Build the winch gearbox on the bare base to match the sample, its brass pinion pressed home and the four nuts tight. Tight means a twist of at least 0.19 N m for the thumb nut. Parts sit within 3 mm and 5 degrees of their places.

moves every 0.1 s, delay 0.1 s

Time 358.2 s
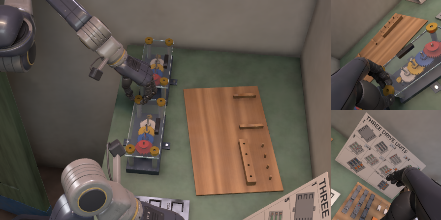C550 R503714349500600500600500491096t515488623i521606624m504606625r487607622l472604602e448720308 L486763481499600501403499523017t515470625i523439625m506437625r490457556l478459551e410692544

L500499500499515499500t500498500i500501500m500501500
Lt500501500i500499500m500499500
Lt499502500i500497500m500497500
Lt499503500i500496500m500496500
Lt499504499i500495500m500495500r500500501
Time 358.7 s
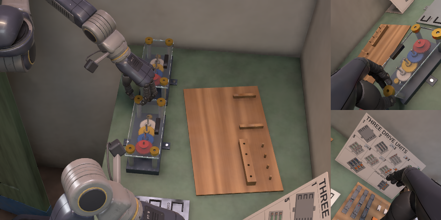C550 R503713349500600500600500491096t515488623i521606624m504606625r487607622l472604602e448720308 L486763481500600500409500540021t515473625i523437625m506436625r490457556l478459551e406691543

Lm500497500r500501502l500501501
Lt500501499i500497500r500502506l501502505
Lt500499500r500501504l501501504
Ll501501506
L499499500r500502503
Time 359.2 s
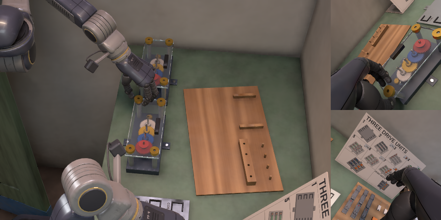C550 R503713349500600500600500491096t515488623i521606624m504606625r487607622l472604602e448720308 L486763481500600500408500540028t515475624i523432625m506432625r490459561l478460555e406691543

Lr500502504l501501504
hold
hold
L499500498r500499501
L502500491r500499501
